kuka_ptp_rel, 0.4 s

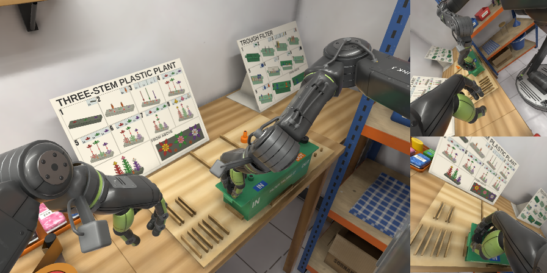R joints 90 24 -106 123 49 -95 121, 413 -63 111, 0 0 -100, 95 -31 0, 19, tips 16 30 124, 21 64 125, 4 64 125, -12 59 121, -28 61 109. L joints 86 64 -82 114 115 -67 -45, 389 185 201, -1 0 -100, -1 100 0, 20, tips 15 -30 124, 24 -64 126, 6 -65 126, -10 -40 66, -21 -39 60. Torso joints 465. Base. Camera 110 300 614, 59 -54 -60, -67 -74 0

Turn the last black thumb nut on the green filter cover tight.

R: PTP_REL {A1 3.71, A2 -9.61, A3 -2.98, A4 -11.29, A5 18.42, A6 -6.63, A7 26.74}
R: GRIP(3.9)
L: PTP_REL {A1 -1.30, A2 -0.13, A3 1.25, A4 0.22, A5 -0.72, A6 -0.19, A7 0.41}
L: GRIP(19.5)
SET_torso({t1 2.3})
